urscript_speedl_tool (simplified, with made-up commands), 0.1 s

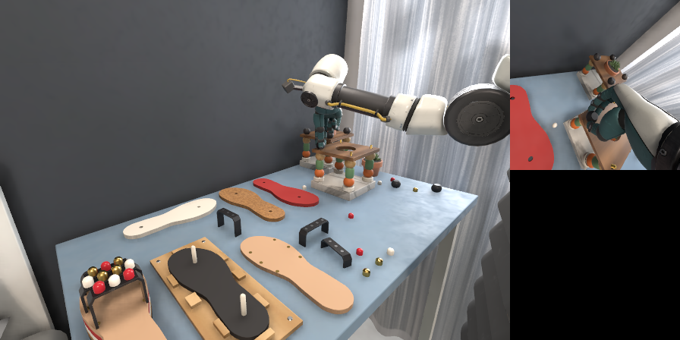R 190 199 792, 0 100 0, 27 0 96, 17, tips 13 30 124, 24 61 126, 6 62 125, -10 41 57, -21 41 52. Base. Camera 346, -1 33 94, 100 4 0

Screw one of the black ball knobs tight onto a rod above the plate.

speedl(in_tool([0.010, 0.006, 0.003, 0.00, 0.00, 1.21]), a=5)
rq_move(253)
set_thumb([0.000, 0.000, 0.000])
set_index([0.000, 0.000, 0.000])
set_middle([0.000, 0.000, 0.000])
set_ring([0.000, 0.000, 0.000])
set_little([0.000, 0.000, 0.000])
set_base([0.000, 0.000, 0.00])
